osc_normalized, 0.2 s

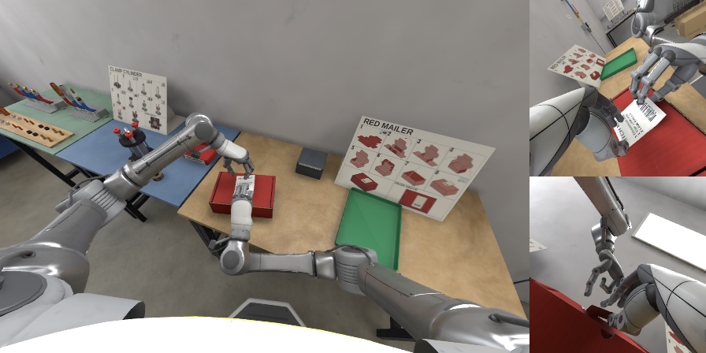R 511 126 113, 91 0 -40, 40 0 91, 20, tips 15 31 134, 26 67 135, 6 66 135, -11 45 65. L 591 158 120, 0 -2 -100, 1 100 -2, 34, tips 15 -26 134, 26 -76 135, 7 -76 135, -11 -44 72. Base. Head 6 50. Camera 132 10 671, 64 7 -77, 11 -99 0

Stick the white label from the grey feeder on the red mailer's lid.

[0.000, 0.000, 0.000, 0.000, 0.000, 0.000, 0.55, 0.000, 0.000, 0.000, 0.000, 0.000, 0.000, 0.000, 0.000, 0.000, 0.000, -0.008, 0.018, 0.000, -0.043, -0.008, 0.000, 0.000, 0.000, 0.34, 0.000, 0.000, 0.000, 0.000, 0.000, 0.000, 0.000, 0.000, 0.000, 0.000, 0.000, 0.000, 0.000, 0.000, 0.000, 0.000, 0.000]
